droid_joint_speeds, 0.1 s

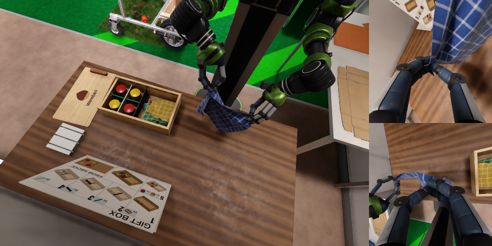R joints 4 -10 122 60 -90 95, 458 -104 330, 33 33 -89, 1 -94 -34, 0, tips 0 -3 144, 12 1 145, -12 3 146. L joints -7 -13 114 31 -92 13, 478 78 254, 69 -36 -63, -72 -39 -57, 0, tips 0 4 146, 12 -2 147, -12 -5 147. Torso joints 842. Base. Camera 845 -106 813, -41 -8 -91, -34 94 7

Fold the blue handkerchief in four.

[-0.04, 0.01, -0.03, -0.15, 0.19, 0.31, 1.00, 0.000, 0.000, 0.000, 0.000, 0.000, 0.000, 0.000, 0.000, 0.000, -0.19, 0.00, 0.17, -0.26, -0.08, 0.41, 1.00, 0.000, 0.000, 0.000, 0.000, 0.000, 0.000, 0.000, 0.000, 0.000, 0.000, 0.000, 0.000, 0.00]
